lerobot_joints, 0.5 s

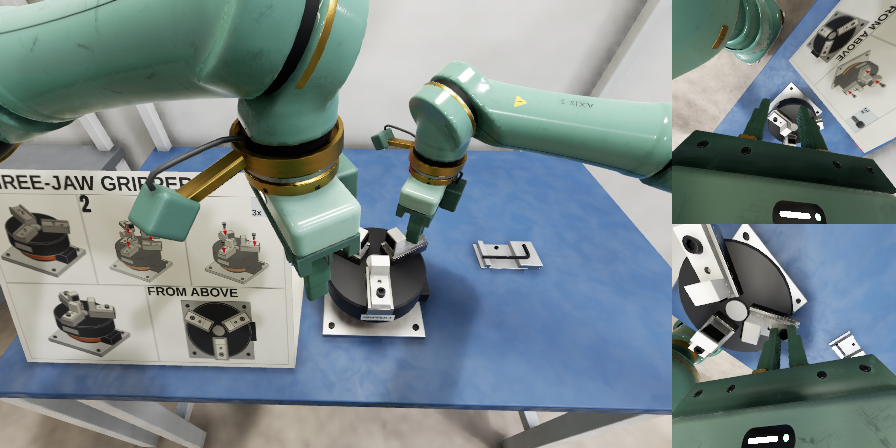R joints 96 32 -90 100 -126 108 153, 478 -123 135, 0 0 -100, 87 -49 0, 11. L joints 103 17 -73 121 152 -130 -89, 320 32 260, 0 0 -100, 88 48 0, 39. Torso joints 334. Base. Camera 147 1 510, 68 1 -74, 1 -100 0
{"right_j1.pos": 95.6, "right_j2.pos": 31.8, "right_j3.pos": -90.0, "right_j4.pos": 100.3, "right_j5.pos": -126.1, "right_j6.pos": 108.4, "right_j7.pos": 153.1, "right_grip.pos": 10, "left_j1.pos": 103.1, "left_j2.pos": 17.4, "left_j3.pos": -72.8, "left_j4.pos": 120.5, "left_j5.pos": 151.5, "left_j6.pos": -129.5, "left_j7.pos": -88.7, "left_grip.pos": 35, "t1.pos": 334.5, "forward.pos": 0.0, "left.pos": 0.0, "turn_left.pos": 0.0}

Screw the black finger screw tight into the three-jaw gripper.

{"right_j1.pos": 95.8, "right_j2.pos": 31.9, "right_j3.pos": -90.0, "right_j4.pos": 100.2, "right_j5.pos": -126.0, "right_j6.pos": 108.6, "right_j7.pos": 152.7, "right_grip.pos": 21, "left_j1.pos": 103.1, "left_j2.pos": 17.4, "left_j3.pos": -72.8, "left_j4.pos": 120.5, "left_j5.pos": 151.5, "left_j6.pos": -129.5, "left_j7.pos": -88.7, "left_grip.pos": 35, "t1.pos": 334.6, "forward.pos": 0.0, "left.pos": -0.1, "turn_left.pos": 0.0}
